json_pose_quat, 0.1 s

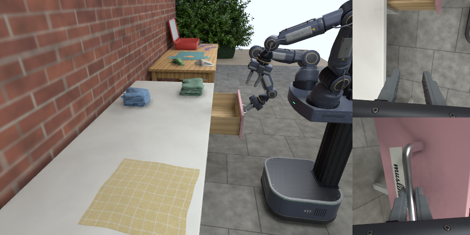R 431 -190 697, 77 -1 -64, 64 0 77, 12. L 470 235 1049, 31 -8 -95, -95 2 -31, 35. Base. Camera 654 1458 1457, 17 -87 -46, -98 -17 -3
{"right": {"position": [0.431, -0.190, 0.697], "rotation": [0.303, 0.643, 0.638, 0.296], "gripper": 0.012}, "left": {"position": [0.470, 0.235, 1.049], "rotation": [0.084, -0.686, 0.709, -0.138], "gripper": 0.035}, "base": [0.000, 0.000, 0.000]}

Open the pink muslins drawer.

{"right": {"position": [0.417, -0.186, 0.697], "rotation": [0.298, 0.646, 0.637, 0.298], "gripper": 0.000}}
